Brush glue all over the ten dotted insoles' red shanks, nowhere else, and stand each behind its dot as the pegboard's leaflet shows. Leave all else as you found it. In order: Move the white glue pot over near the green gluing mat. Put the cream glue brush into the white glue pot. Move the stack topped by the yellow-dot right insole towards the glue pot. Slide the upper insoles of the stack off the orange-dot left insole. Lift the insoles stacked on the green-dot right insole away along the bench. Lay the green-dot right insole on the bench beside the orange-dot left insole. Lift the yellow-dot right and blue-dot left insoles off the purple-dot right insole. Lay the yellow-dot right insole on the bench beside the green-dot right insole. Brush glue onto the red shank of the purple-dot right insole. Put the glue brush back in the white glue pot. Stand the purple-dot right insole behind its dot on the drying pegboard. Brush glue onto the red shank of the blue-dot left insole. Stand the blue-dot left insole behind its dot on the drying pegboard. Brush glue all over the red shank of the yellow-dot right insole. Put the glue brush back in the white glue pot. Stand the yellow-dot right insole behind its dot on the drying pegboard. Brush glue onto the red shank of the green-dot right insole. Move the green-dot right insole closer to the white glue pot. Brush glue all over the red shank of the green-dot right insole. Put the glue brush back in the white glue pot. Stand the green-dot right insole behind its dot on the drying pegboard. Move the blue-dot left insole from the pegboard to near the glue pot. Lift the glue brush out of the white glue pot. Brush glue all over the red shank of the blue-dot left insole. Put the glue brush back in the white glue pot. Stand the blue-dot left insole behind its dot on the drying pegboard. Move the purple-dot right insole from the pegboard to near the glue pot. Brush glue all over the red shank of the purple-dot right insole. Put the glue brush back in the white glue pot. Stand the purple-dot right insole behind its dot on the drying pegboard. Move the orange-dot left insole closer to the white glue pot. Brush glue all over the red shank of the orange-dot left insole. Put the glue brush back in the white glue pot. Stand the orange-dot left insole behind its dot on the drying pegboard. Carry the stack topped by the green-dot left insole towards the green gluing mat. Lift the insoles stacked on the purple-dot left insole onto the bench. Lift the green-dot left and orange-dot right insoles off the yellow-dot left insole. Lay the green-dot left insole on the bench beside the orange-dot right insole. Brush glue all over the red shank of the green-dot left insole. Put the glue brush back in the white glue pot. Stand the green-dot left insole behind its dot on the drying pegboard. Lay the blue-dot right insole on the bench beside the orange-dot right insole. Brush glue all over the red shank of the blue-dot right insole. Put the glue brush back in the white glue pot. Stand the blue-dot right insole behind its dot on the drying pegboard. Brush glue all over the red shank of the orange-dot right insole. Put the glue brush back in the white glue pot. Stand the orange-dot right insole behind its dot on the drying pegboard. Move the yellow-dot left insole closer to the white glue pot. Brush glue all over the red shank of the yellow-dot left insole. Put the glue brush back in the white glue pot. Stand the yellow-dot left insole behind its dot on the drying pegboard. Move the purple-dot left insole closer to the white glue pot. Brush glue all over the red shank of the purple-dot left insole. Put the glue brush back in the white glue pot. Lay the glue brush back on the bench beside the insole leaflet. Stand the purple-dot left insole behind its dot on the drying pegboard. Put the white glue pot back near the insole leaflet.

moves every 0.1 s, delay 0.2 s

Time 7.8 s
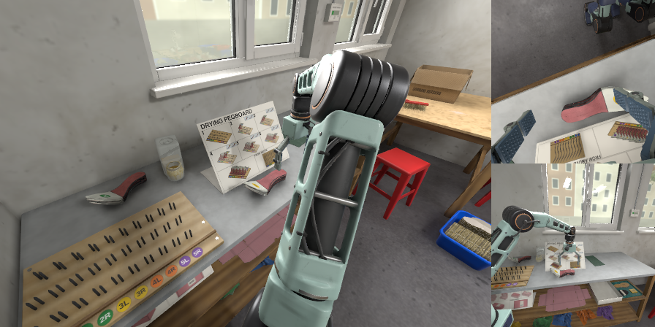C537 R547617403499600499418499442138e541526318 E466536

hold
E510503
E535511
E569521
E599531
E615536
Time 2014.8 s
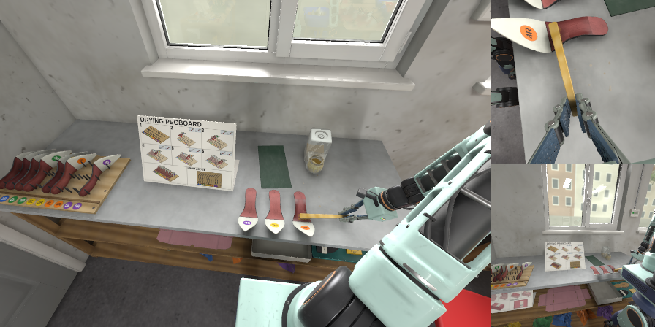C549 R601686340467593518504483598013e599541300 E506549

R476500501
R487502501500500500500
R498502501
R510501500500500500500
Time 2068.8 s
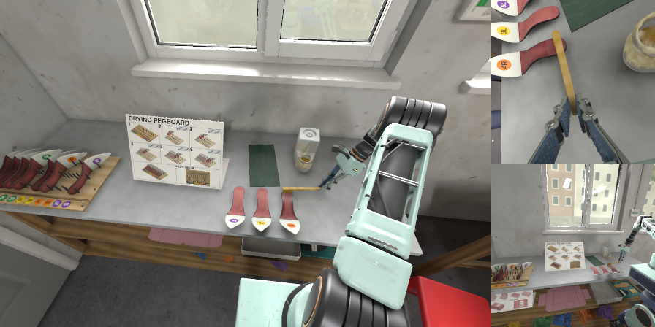C549 R587683371453587484503520598013e584565329 E506549

R500503500498500500500
R502506513
R503505519497499499500
R503504519
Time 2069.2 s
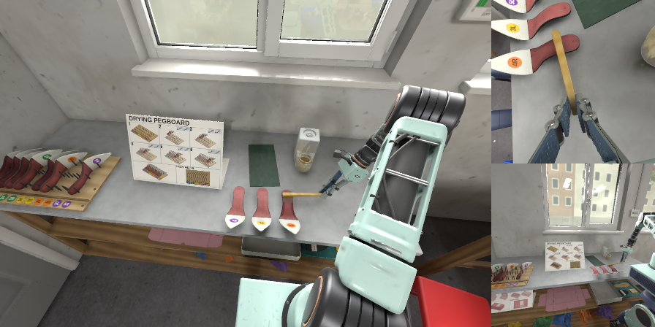C549 R587683365453587483504521598013e584558326 E506549

R502504520498500499500
R503505520500500499500
R503504517502500499500
R501494491503500500500
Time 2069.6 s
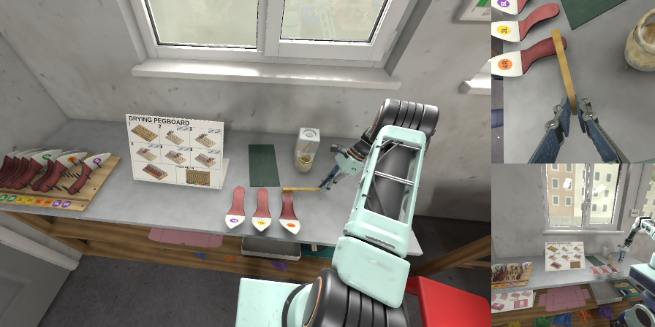C549 R588685374455587480503524597013e583567331 E506549

R500484464505501500500
R500485455514501499500
R499494459521500499500e521447454
R498498463523499499500
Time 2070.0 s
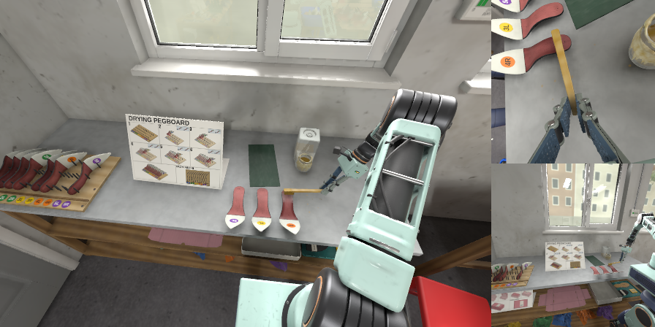C549 R588682367455588487504516599013e583561328 E506549

R499498476515499500500
hold
hold
hold
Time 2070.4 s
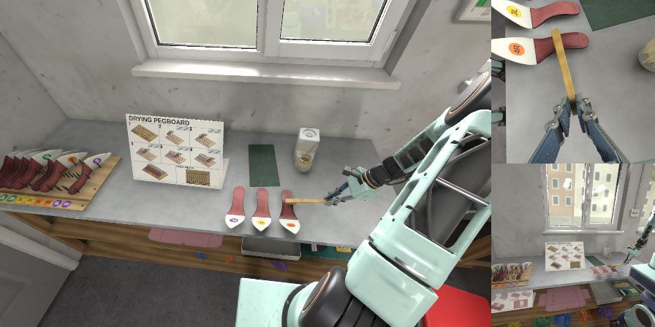C549 R588680355456589512504489599013e593543310 E506549

R502503515492500501500
R504506531485500501500
R504509539481500501500
R505508538482500501500
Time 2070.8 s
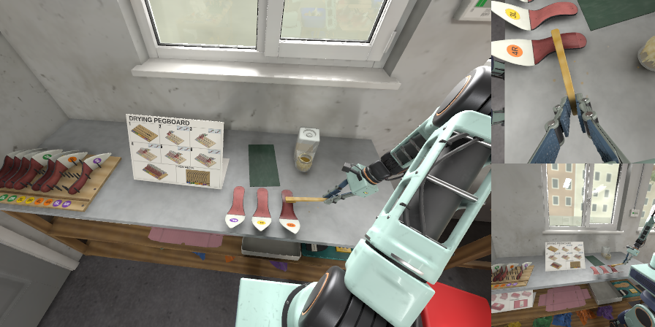C549 R589681360455589504503497600013e592545313 E506549

R501506531485500501500
R489505517492501500500
R483503505
R491501500
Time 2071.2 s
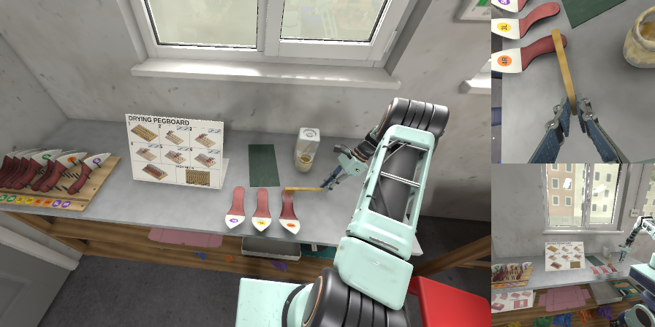C549 R589685373454587481503523597013e585566329 E506549

R503501500
R513501500500500500500
R519500498
R522500498500500499500
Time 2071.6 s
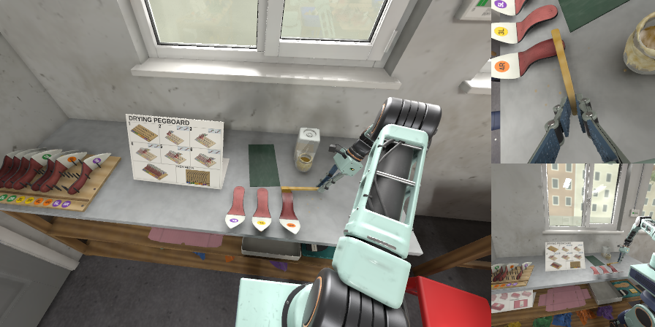C549 R587685374454587482503522597013e583567330 E506549

R515500499
R497497500
R483497501
R477498502
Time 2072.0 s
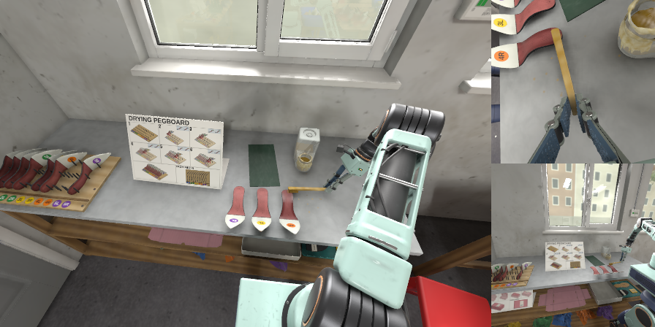C549 R594685373455587481504523597013e586569330 E506549

R480501501500499500500
R491502501
R502502500500500500500
R512502499
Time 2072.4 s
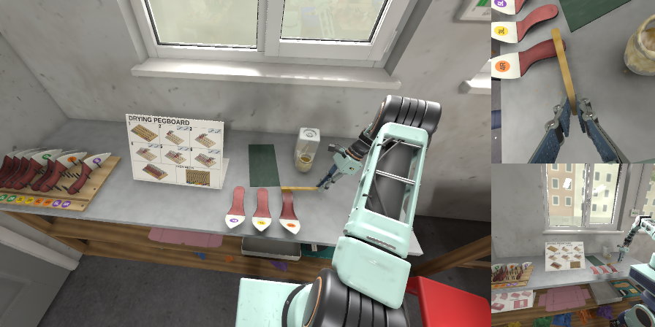C549 R585685374456588481503522597013e582565330 E506549

R520500499500500499500
R522500498
R515499498500500499500
R498498500
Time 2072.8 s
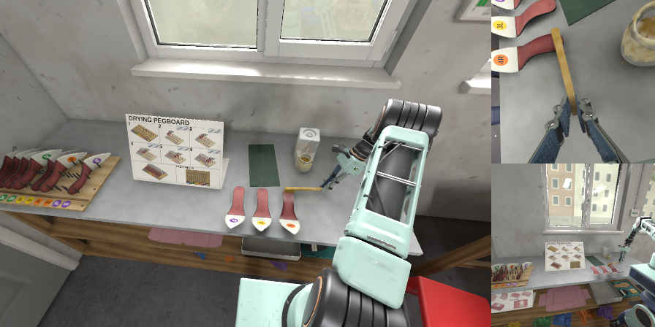C549 R591685374456588481503522597013e584567330 E506549

R483497502
R476499502
R480501501
R491502501
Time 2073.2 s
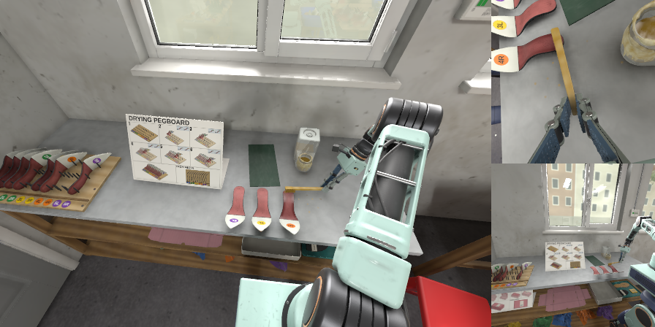C549 R589685374457588481503522597013e583566330 E506549

R503502500500500500500
R513501499
R519500498500500499500
R522500499
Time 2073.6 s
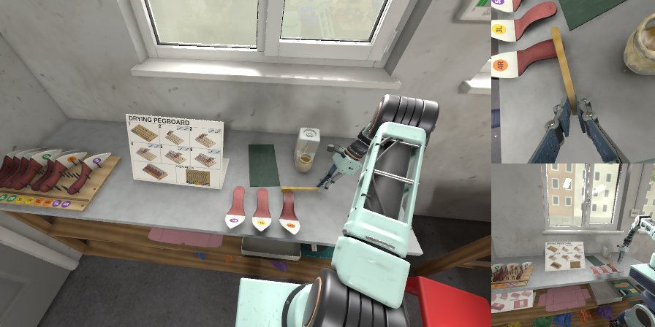C549 R587685374457588481503522597013e581565331 E506549

R515499499
R498498500
R483497501
R476499502
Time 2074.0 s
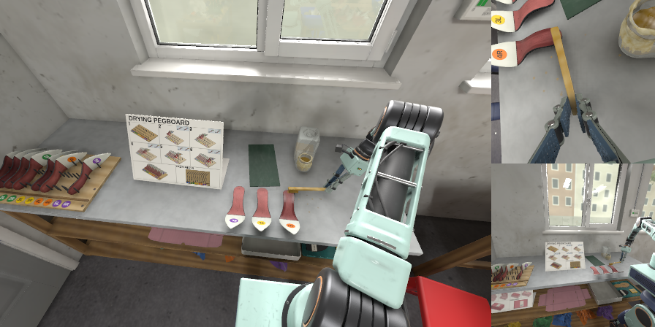C549 R594685373458589481504522597013e584568330 E506549

R480501502
R491502501500499500500
R503502500
R513501499500500499500
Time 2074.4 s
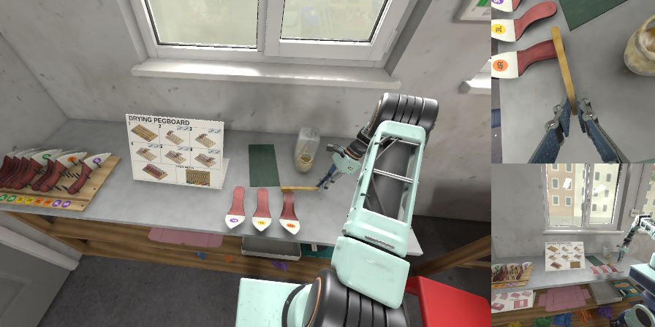C549 R585685374458589481503522597013e580564331 E506549

R519500498
R522500498
R516500499
R497498500
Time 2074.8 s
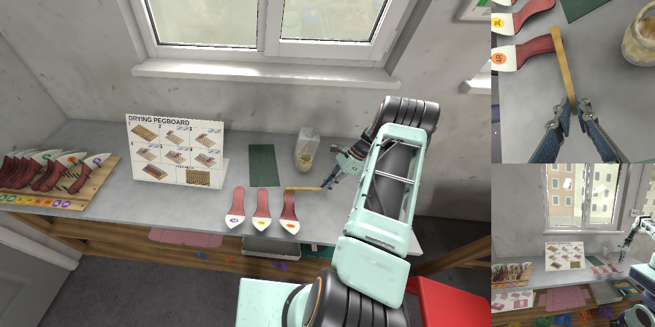C549 R591685374459589481503522597013e582566330 E506549

R482497501500500499500
R476498502
R481501502
R492502501
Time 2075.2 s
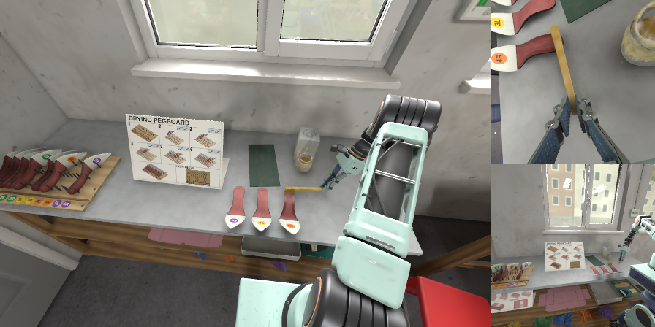C549 R589684374460590481504522597013e582565330 E506549

R502501500500500500500
R512501499
R519500498500500499500
R520500499
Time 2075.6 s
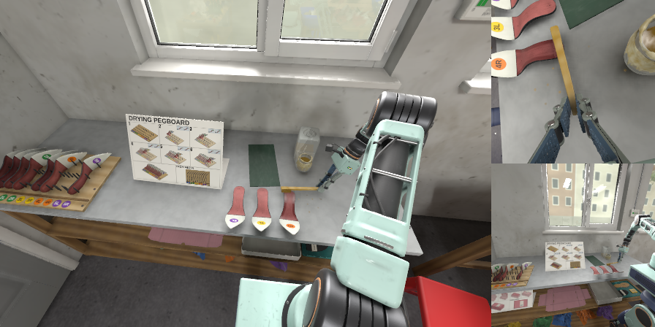C549 R587685374460590481503522597013e579564331 E506549

R516500499
R508500499
R502500500
hold
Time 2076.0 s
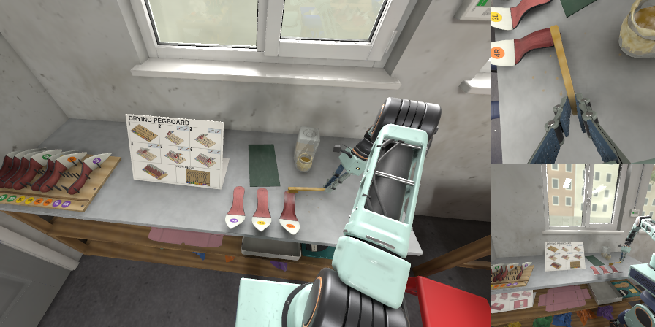C549 R594685373461590481504522597013e583566330 E506549

hold
R497499491500505500500
R493497484500509500500
R486497490500506500500
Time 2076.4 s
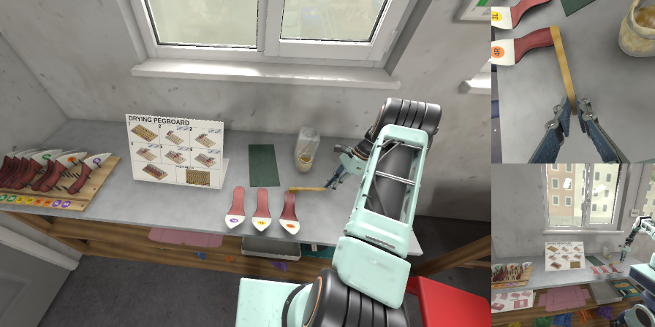C549 R594685373461590481504522597013e583567330 E506549

R481500499
R487503502499500499500
R499502501
R511501498
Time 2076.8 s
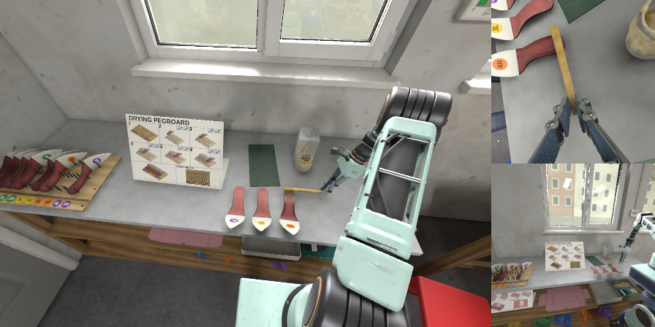C549 R588685370460590484512522597013e581560328 E506549

R518501497
R521500496
R518500497500500499500
R503498500
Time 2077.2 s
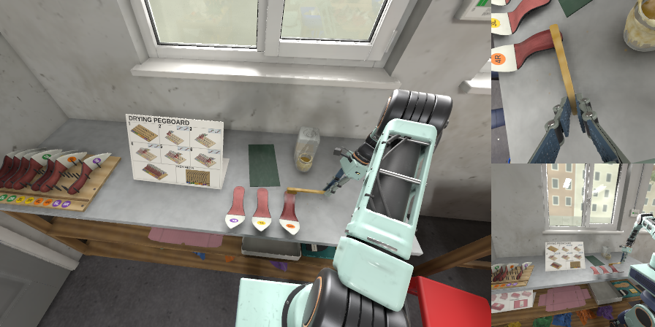C549 R592685369460590484512522597013e582561328 E506549

R486497502
R478498503
R479500504
R488502503
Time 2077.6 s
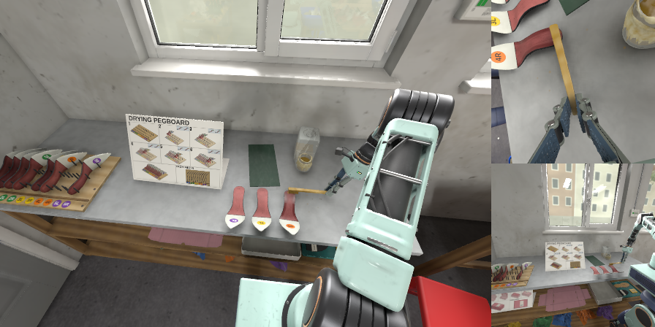C549 R593684369461591484512522597013e582561328 E506549

R498502500
R510501498500500500500
R517501497500500499500
R521500496
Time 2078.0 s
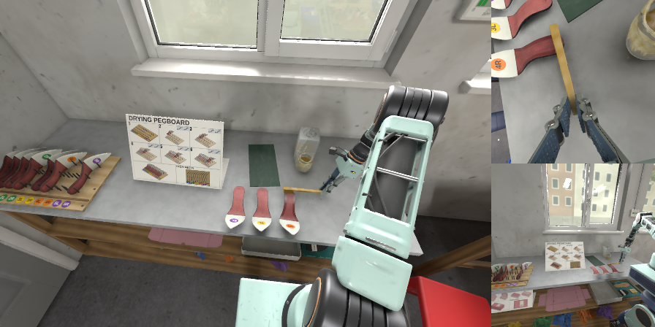C549 R589685370461591484512522597013e580559329 E506549

R519500497
R503498499500500499500
R487497502
R477498504
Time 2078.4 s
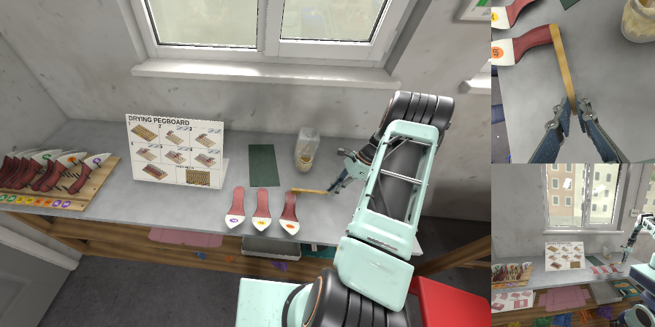C549 R596685368462591484513522597013e583562328 E506549

R478500504
R488502502
R499502501
R510501499500500500500
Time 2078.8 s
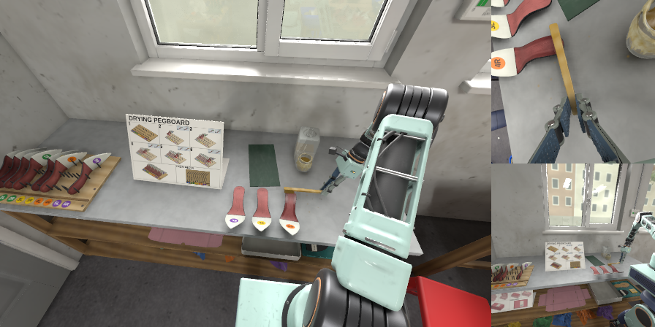C549 R588684369463591484513522597013e579559329 E506549

R517500497
R521500496500499499500
R519500496
R503499499
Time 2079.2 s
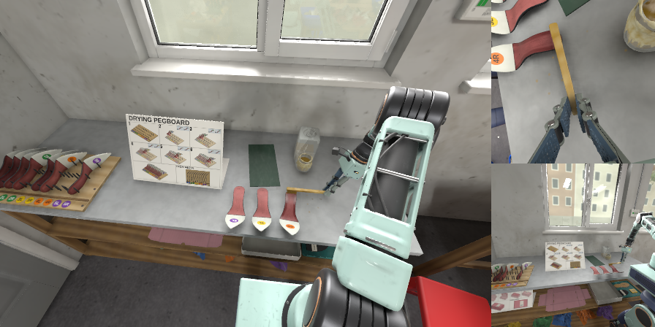C549 R592685369463591484513522597013e580560329 E506549

R486497503
R478498505
R478500503
R488502501
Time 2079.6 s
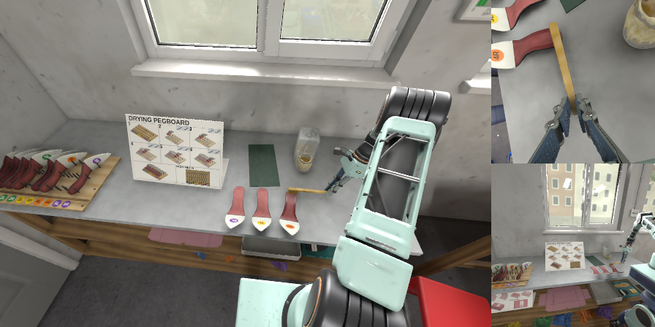C549 R592684369464592484512522597013e581560328 E506549

R499502501500500499500
R510501498
R518500497
R522501498
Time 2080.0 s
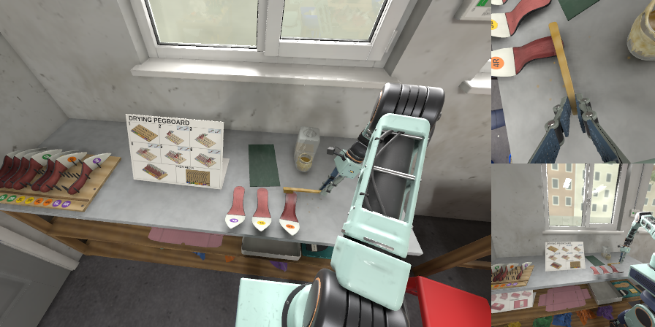C549 R588685370465592483512522597013e578558329 E506549

R519500497500500499500
R503493484502500499500
R487485470505500499500
R481488465514500498500
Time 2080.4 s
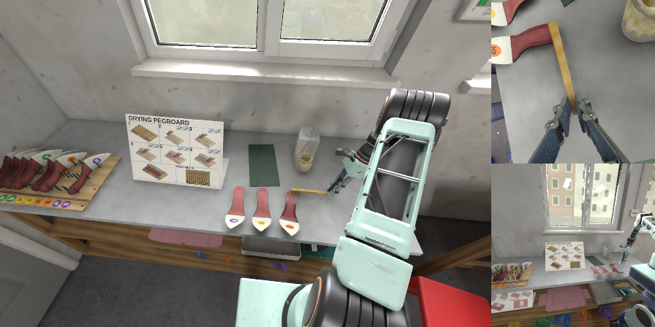C549 R596685368465592484512522597013e581561328 E506549

R483496466523500497500
R488499470522500497500
R494499482512500498500
R498500495
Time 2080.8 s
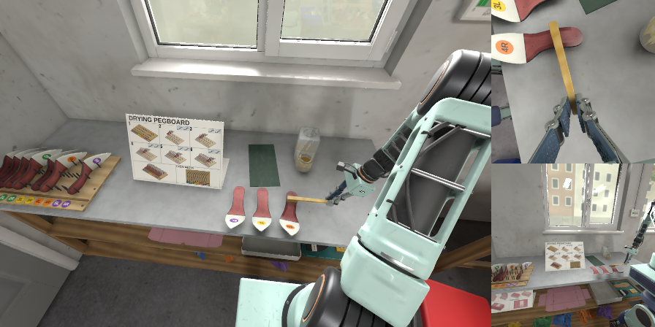C549 R589681353469595508513496599013e583540315 E506549

hold
hold
R504503515489502503500e493516522
R508506532478505505500e484535545
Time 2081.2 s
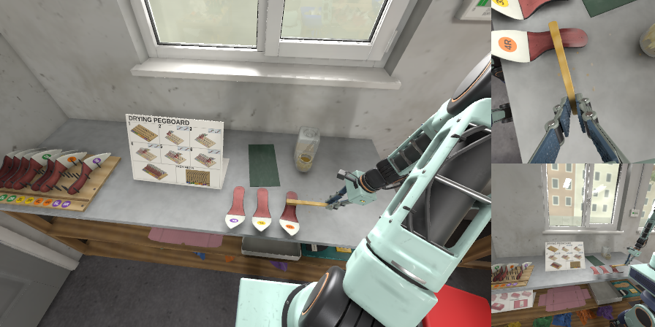C549 R589681350470594514513490599013e587536307 E506549

R510508539473506504500e481550553
R501506527481504501500
R489503512
R488501504
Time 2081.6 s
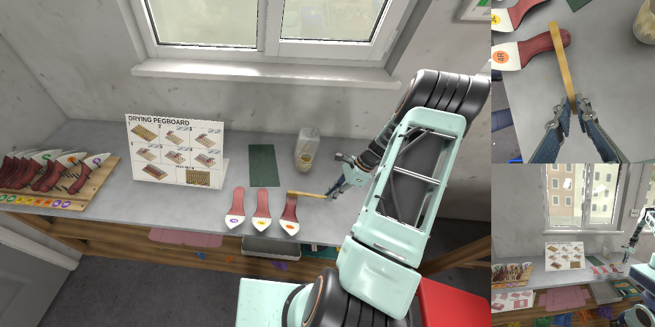C549 R591683361465593490518517597013e582550322 E506549

R495502501
R506502499500500500500
R514501497
R518500496500500499500
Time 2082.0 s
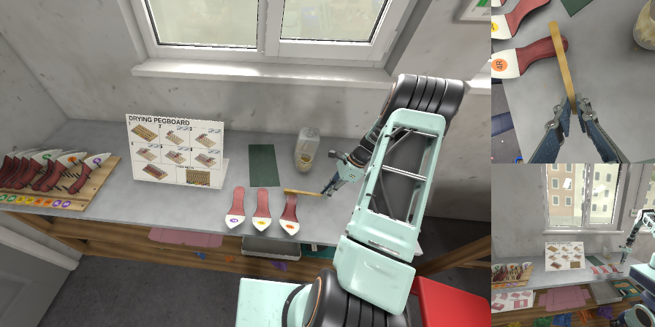C549 R588684364465593485519522596013e579553326 E506549

R518500496
R507499498
R492497502
R482497504
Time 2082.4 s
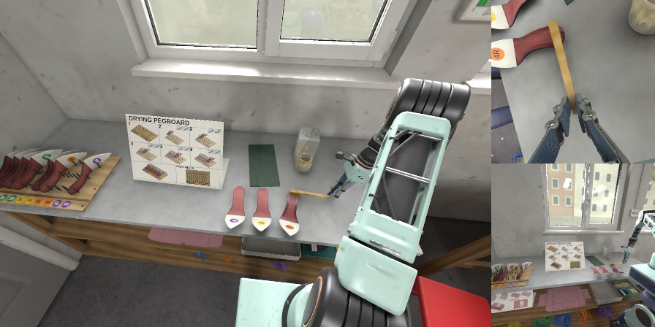C549 R595684363466593485520522595013e582555325 E506549

R480499505
R486502503
R497503501500500499500
R506502499
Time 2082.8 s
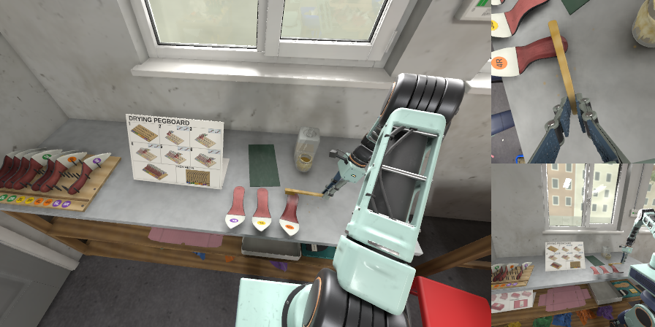C549 R588683364467593485519522596013e579553326 E506549

R513500497
R517500496
R518500495
R507499498
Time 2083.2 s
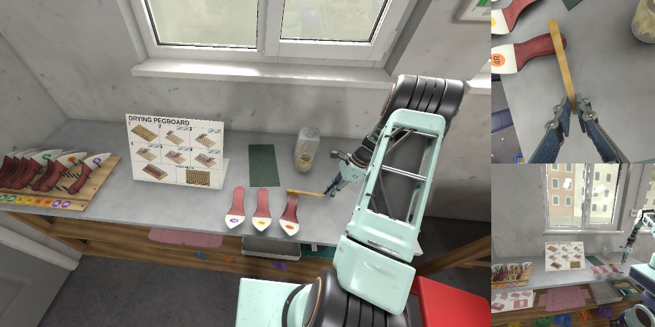C549 R591684364467593485520522595013e579553326 E506549

R492497502
R483497504499500499500
R480500504
R487502503
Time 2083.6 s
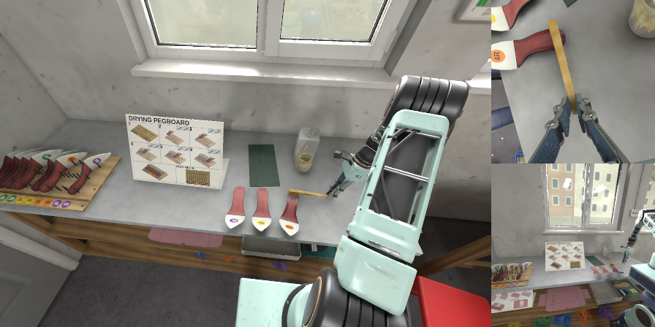C549 R592683364467593485520522595013e580553325 E506549

R497502501
R506501499500500500500
R513501497
R517501497
